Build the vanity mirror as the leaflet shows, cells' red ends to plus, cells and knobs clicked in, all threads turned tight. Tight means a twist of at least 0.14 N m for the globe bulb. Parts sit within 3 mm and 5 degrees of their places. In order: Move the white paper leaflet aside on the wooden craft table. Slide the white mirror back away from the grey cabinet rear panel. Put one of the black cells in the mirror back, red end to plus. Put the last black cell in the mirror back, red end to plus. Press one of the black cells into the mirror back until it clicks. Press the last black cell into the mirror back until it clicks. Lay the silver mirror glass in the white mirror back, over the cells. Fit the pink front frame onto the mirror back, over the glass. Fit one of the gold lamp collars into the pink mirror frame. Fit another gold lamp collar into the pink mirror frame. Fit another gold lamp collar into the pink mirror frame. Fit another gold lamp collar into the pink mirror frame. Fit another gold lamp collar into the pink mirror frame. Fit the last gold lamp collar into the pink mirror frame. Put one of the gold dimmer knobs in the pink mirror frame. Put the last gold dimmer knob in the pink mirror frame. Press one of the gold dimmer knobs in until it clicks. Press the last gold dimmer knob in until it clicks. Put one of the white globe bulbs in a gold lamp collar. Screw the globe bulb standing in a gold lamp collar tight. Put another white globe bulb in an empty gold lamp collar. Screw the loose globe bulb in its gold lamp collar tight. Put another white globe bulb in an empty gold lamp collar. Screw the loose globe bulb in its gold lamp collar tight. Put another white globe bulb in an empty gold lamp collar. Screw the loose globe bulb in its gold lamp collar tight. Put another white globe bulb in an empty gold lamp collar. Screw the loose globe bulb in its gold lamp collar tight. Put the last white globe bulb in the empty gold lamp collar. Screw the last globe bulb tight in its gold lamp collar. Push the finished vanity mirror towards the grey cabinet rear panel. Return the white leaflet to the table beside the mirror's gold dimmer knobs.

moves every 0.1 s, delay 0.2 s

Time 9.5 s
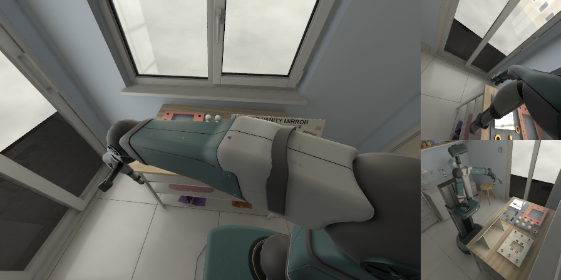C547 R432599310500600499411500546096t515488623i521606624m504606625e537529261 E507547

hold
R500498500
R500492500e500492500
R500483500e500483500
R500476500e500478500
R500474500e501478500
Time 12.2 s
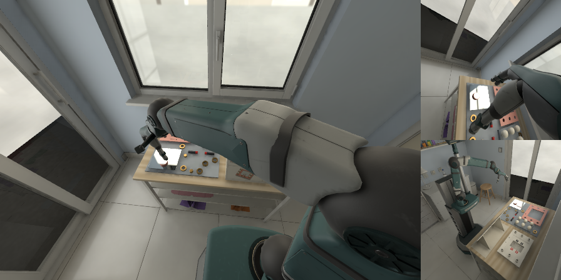C547 R453599341499600499429500571096t515488623i521606624m504606625e539528264 E507547

R557500545500516499500
R560500542501515500500
R562500538501515500500
R565499534500516499500
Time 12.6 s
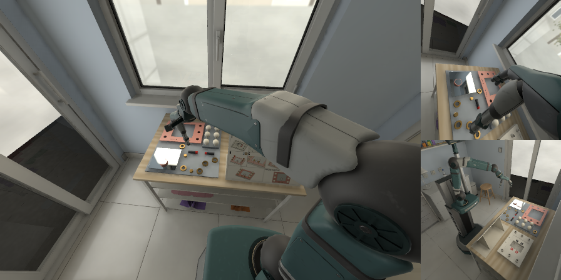C547 R475599360499600499447500585096t515488623i521606624m504606625e541529265 E507547

R567500531500516499500
R568500527501515499500
R569500523501515499500
R571500519500516499500
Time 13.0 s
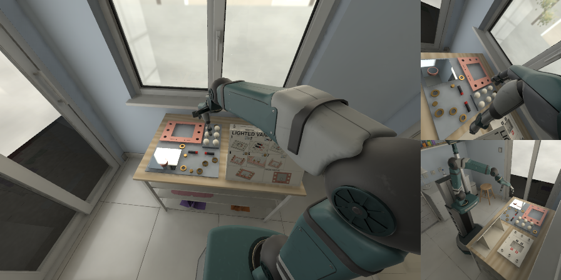C547 R500599373499600499467500595096t515488623i521606624m504606625e543528266 E507547

R571500516500516499500
R572500511500515499500
R573500507501515499500
R573500503501516499500
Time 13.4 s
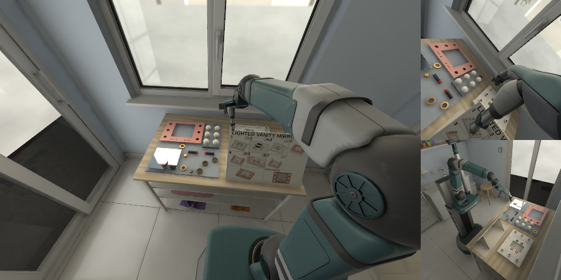C547 R531599381499600499492501600096t515488623i521606624m504606625e546529267 E507547

R573499499500516499500
R572500494500515499500
R569500491500515499500
R557500490500512499500
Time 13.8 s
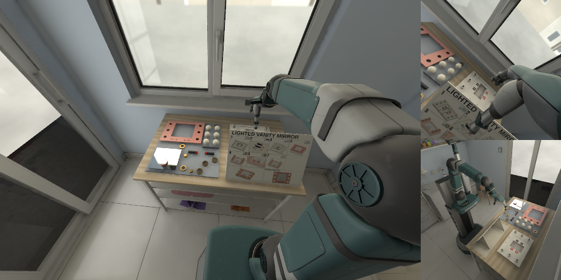C547 R557599382499600500512500599096t515488623i521606624m504606625e548528267 E507547

R543500491500509499500
R525500494
hold
hold
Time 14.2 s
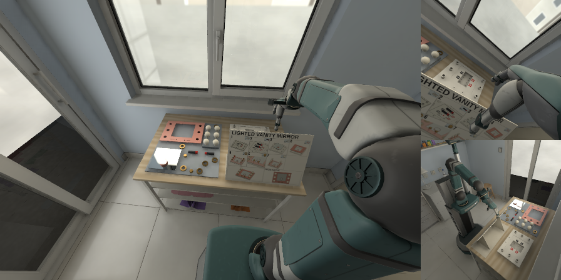C547 R577599379500600500528500596096t515488623i521606624m504606625e549529266 E507547

hold
hold
hold
R500505504494499501500t500511501i500489501m500488500
R500511508489497502500
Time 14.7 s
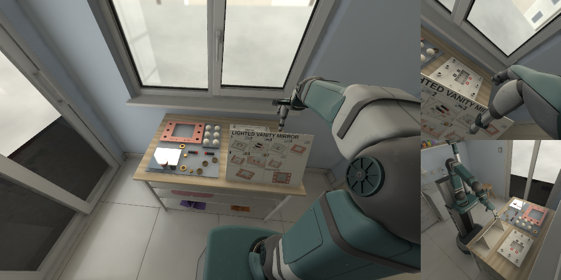C547 R578599378500600500528500596096t515488623i521606624m504606625e549528266 E507547

R500515511487496502500t500513501i500487500m500488500
R499514510487495502500t500512500i500489500m500488500
R499513509487495502500t500512500i500488500m500488500
R499514510487496502500t500511500i500488500m500488500
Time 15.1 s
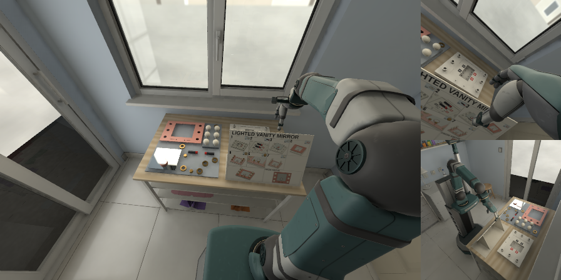C547 R578604381498599485524515596076t515501625i521591625m504593625e553531278 E507547

R499514511488496502500t500511500i500488500m500488500
R499514510488496502500t500510500i500488500m500488500
R499514509487495502500t500509500i500488500m500488500
R500515508487496503500t500509500i500494500m500489500
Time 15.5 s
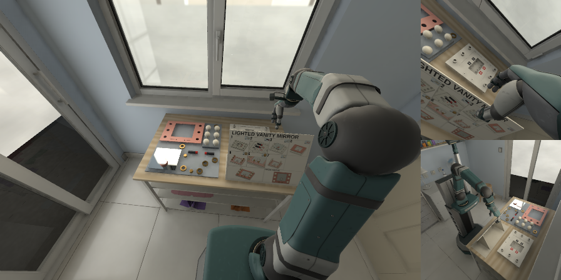C547 R578609384497594467517533593046t515515625i521576626m504577625e556536292 E507547

R500515506489497502500t500510500i500494500m500494500
R499514503491497502500t500502499m500499499
R499512499493498502500t501511497i500489497m500495498
R499511498495499501500t500504499i500497499m500498499
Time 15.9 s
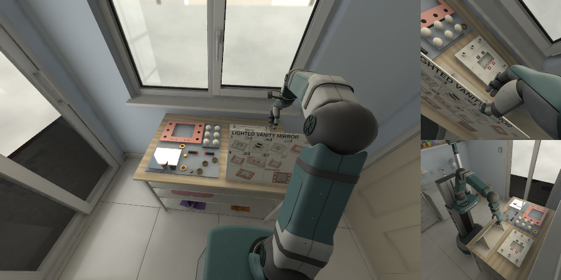C547 R577615387496587450510550586024t515526625i521566626m504565626e558543303 E507547

R500510497496500501500t501515497i500492498m500495499
R500510495496500501500t502522493i499488496m500493498
R500509495497500501500t500499501i500501501m500500501
R499508495497500501500t499488504i500510503m500505502
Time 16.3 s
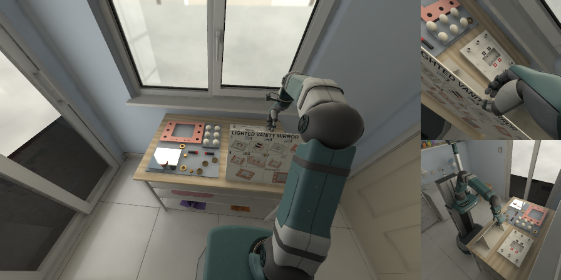C547 R577620386495583444508556582007t516537622i521557624m504561624e559545306 E507547

R499508495m500506502
R500509496498500501500t499492502
R500508496t500497500
R500508496t500507500i500494500m500495500
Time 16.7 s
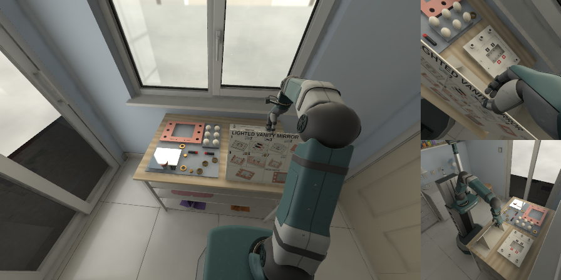C547 R577624383495580441507560580018t515531624i521564626m504564625e560546307 E507547

R500507496500501500500t500507500
R500506496i500493500m500495500
R500504497t500505500i500493500m500495500
Rt500505500i500494500m500495500
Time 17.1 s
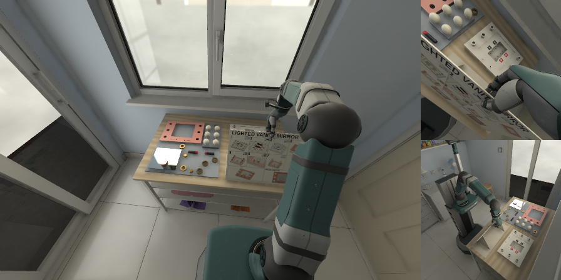C547 R577627382494580440508560579009t515535625i521559626m504560625e560545307 E507547

Rt500505500i500494500m500495500
Rt500501500i500497499m500495500
Rt500507498i500493498m500498499
Rt502520492i499486494m500495497
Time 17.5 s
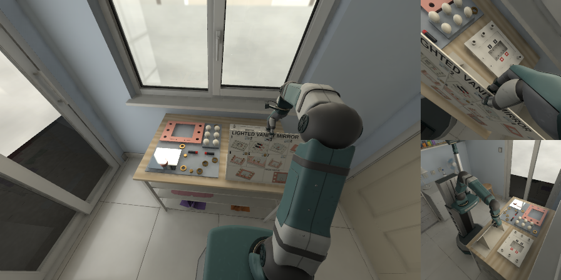C547 R577628381494580440508560579001t515538625i521553626m504554626e560545306 E507547

Rt504531485i498480490m501492495
Rt504533483i497477488m501491494
Rm500491495
Rm500491495
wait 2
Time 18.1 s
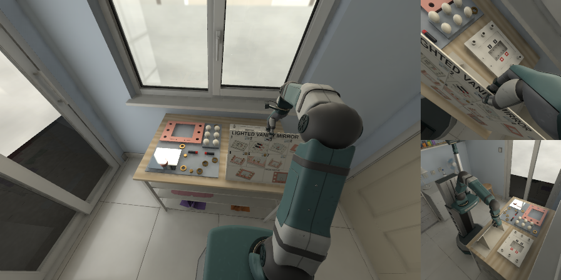C547 R577628381494580440508560579000t515541624i522552626m504553624e560545306 E507547

hold
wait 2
R500499500
R500497500
R500496500
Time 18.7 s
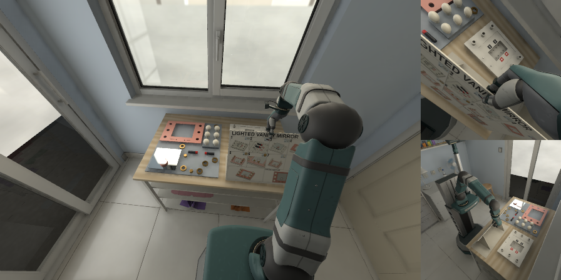C547 R577628381494580440508560579000t516541624i522552626m505553624e560545306 E507547

R500495500
R500495500
R500496500
R500497500
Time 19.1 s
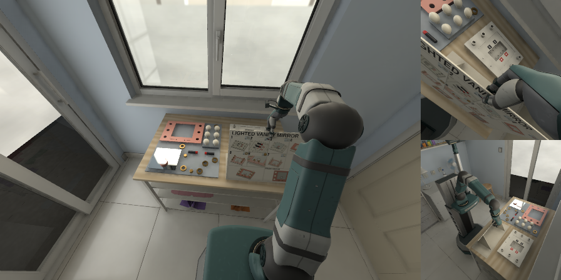C547 R577626381494580440508560579000t515541624i522552626m505554625e559545306 E507547

hold
hold
R500496497
R499492494
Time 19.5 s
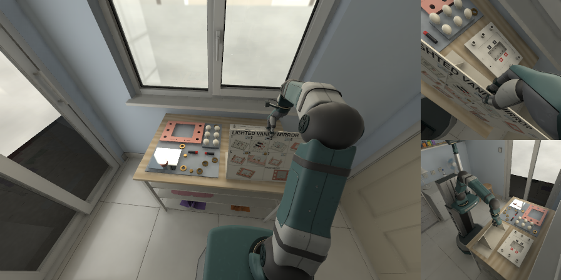C547 R577625381494580440508560580000t515541624i522552626m505554625e559545306 E507547

R499490492
R499490492
R499490493
R499489494
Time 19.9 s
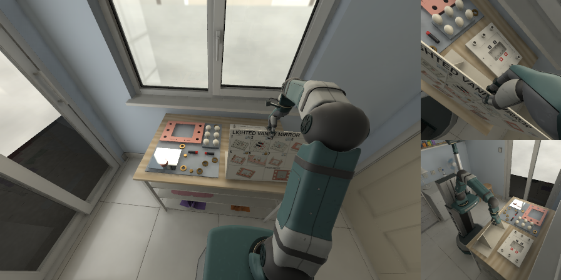C547 R576622378494580440508560580000t515541624i522552626m505554625e559542302 E507547

R500486495499500500500
R500483495
R500479496
R500475498
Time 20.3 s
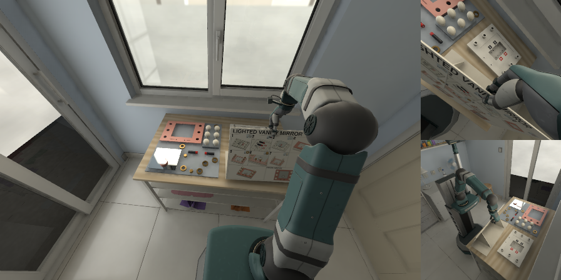C547 R576617376494580440508560579000t515541624i522552626m505554625e558541300 E507547

R500473499t505532484
R500474500
R500475499
R500477499
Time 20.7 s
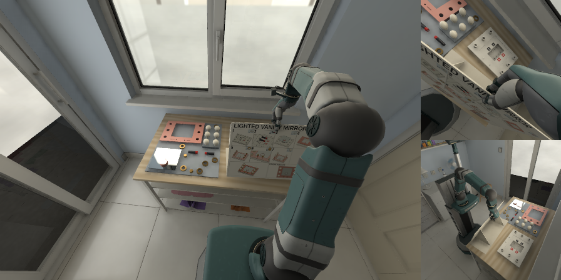C547 R576606375494580440508560579000t515541624i522552626m505554625e558539298 E507547

R500485500
hold
hold
hold
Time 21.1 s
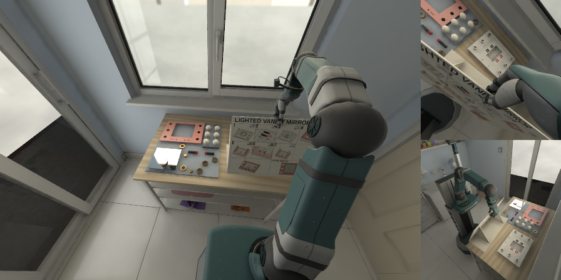C547 R576600375494580440508560579000t516541624i522552626m505554625e558539297 E507547

R511500499499510500500
R523501498499520500500
R530501498500524500500
R529501498500524500500
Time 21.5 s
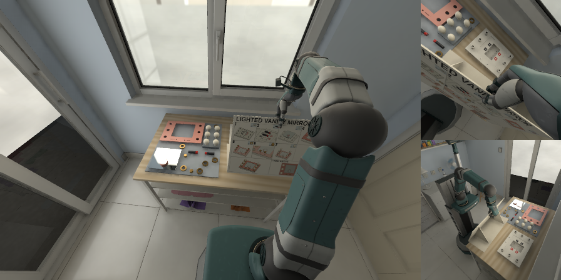C547 R580600375486579441519561577000t515541624i522552626m505554625e560540298 E507547

R528501497500523500500
R529501497500523500500
R529500497500524500500
R528500497500524500500
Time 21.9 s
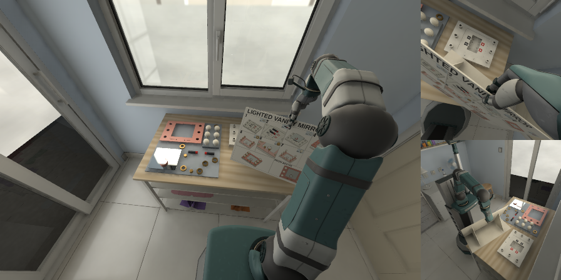C547 R592601374466580450544561566000t515541624i522552626m505554625e564541298 E507547

R528501497500523500500
R529501497499523500500t506532483i497477488m500491496
R529501497499523500500
R529501497500523500500
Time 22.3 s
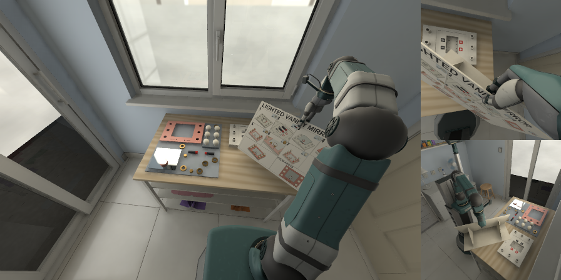C547 R604601374451579464564561547000t515541624i522552626m505554625e570542298 E507547

R528501496500523500500
R529500496500524500500
R529501496500524500500
R529501496500523500500
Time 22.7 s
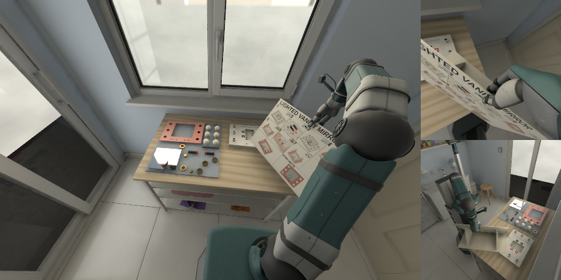C547 R617602373441580486577561518000t516541624i521553626m504554625e575545298 E507547

R529501496500523500500
R529502496500523500500
R527506496500522500500
R524512496500520500500
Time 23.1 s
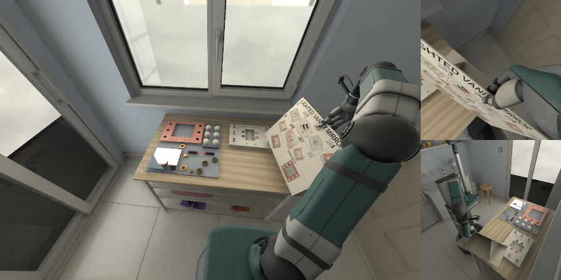C547 R629603372440580506579560491000t516541624i521553626m504554625e580547299 E507547

R517518498500514500500
R509522499500508500500
R502524499
R499524499500501500500
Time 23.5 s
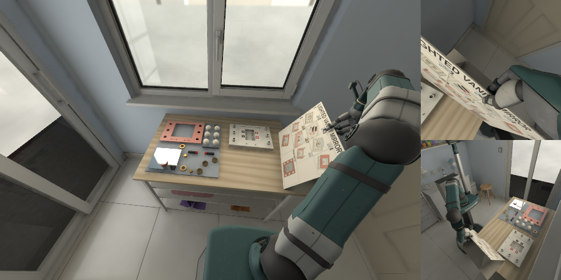C547 R636610372442580517576560477000t515541624i521553626m504554625e584550299 E507547

R499524500
R499522500
R499513500
R499504500
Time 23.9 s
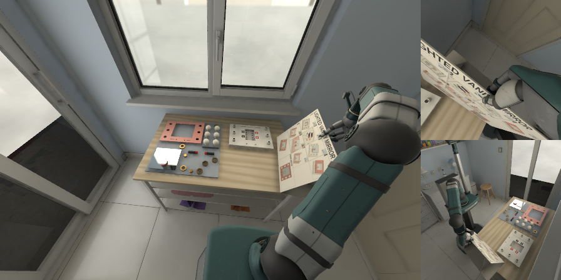C547 R635621372442580517576560476000t516541624i521553626m504554625e584550300 E507547

hold
hold
R498501501500499500500
R496503502500497500500
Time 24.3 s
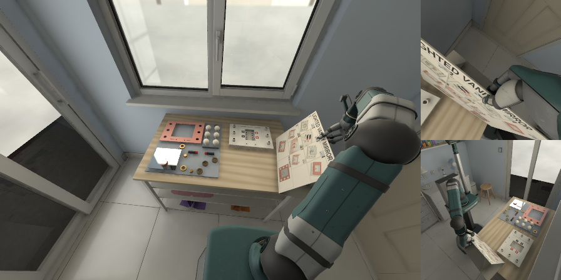C547 R635622372442580517576560476000t516541624i521553626m504554625e584550300 E507547

R495504502500497500500
R496504502500498500500
R498504501
R500504500
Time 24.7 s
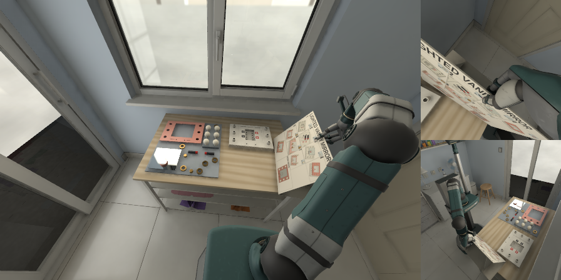C547 R633624373442580515577560479000t516541624i521553626m504554625e584550300 E507547

R503504499
R505503499
R506503499500501500500
R506503498
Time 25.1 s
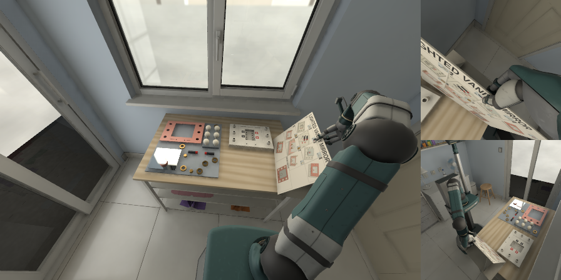C547 R634626373442580515577560479000t516541624i521553626m504554625e584551301 E507547

R506503498500501500500
R505503499500501500500t504525489i499482492m500493497
R503502500t501509497i500494498m500498499
R501500500t500499500i501501500m500501500
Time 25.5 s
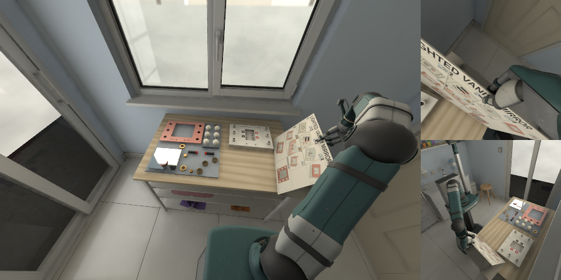C547 R637627372442580516577560478000t515541624i520553626m504554625e586552301 E507547

Rt501497500i501503500m500503500
Rt501495500i500505500m500505500
Rt500485500i500515499m500515500
Rt500488500i500513499m500512500
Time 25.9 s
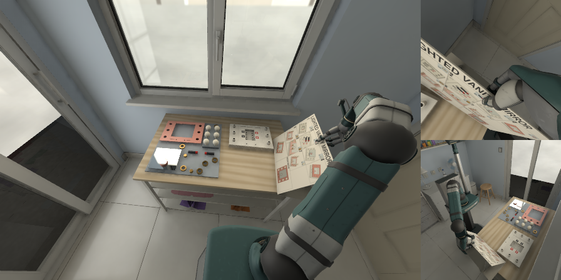C547 R637627372442580516577560478007t515536625i521557626m504559625e586552301 E507547

Ri500508499m500506500
Rt500498500
Ri500499500
hold
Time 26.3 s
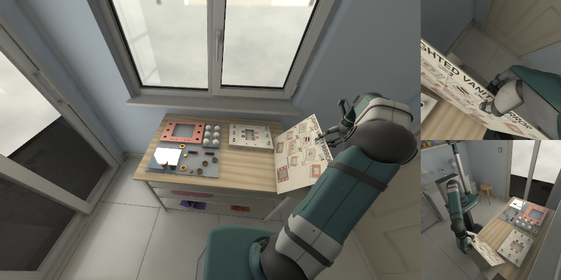C547 R637627372442580516577560478027t515526625i521568625m504567625e586552301 E507547

hold
R506490498500501500500t500498499i500502500m500502500
R511480497500502500500
R514476496500503500500t500499500
R512476498t500494500i500506500m500506500
R503477503501496499500t500482500i500518500m500518500
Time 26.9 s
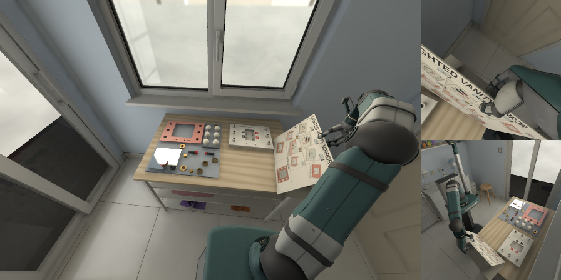C547 R640622372442580518576560477030t515524624i521569625m504569625e587553301 E507547

R491478508503489497500t500478500i500522500m500522500
R473480516505480495500
R460486523506473493500
R454498527507470492500
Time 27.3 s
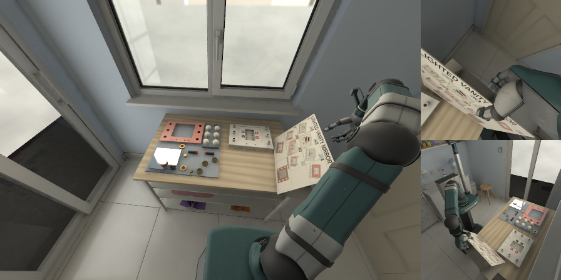C547 R639612373443581514580559486067t515506624i521588625m504588625e584550300 E507547

R453510528507470491500
R454523529507470491500
R454533529508471490500
R454538529508472490500
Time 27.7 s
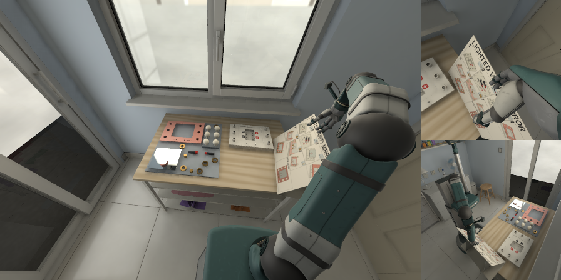C547 R621613384450587499583548528076t515501624i521592625m504592625e574545300 E507547

R453539528508472490500
R453539529508472489500
R452539529508472489500
R452539528508472488500
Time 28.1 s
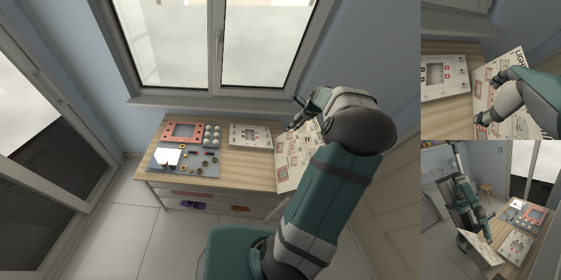C547 R600631397469595491566529569076t515501624i521592625m504592625e567544303 E507547

R453539527508473488500
R454541526508475489500
R457542524508478490500
R463542519507483492500
